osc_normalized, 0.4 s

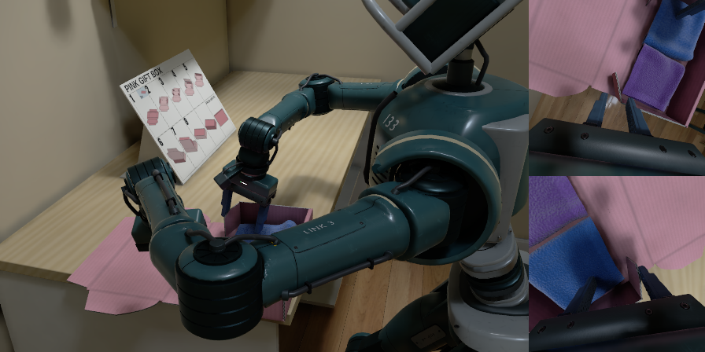R 430 -48 851, 22 -5 -97, 96 -15 22, 74. L 441 197 891, -2 -31 -95, -96 -26 11, 33. Base. Camera 42 874 1441, 31 -84 -44, -94 -33 -2

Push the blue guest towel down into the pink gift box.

[-0.055, 0.038, -0.023, -0.014, -0.139, -0.164, -0.65, 0.051, 0.233, -0.033, -0.371, 0.092, 0.230, 0.18, 0.000, 0.000, 0.000]
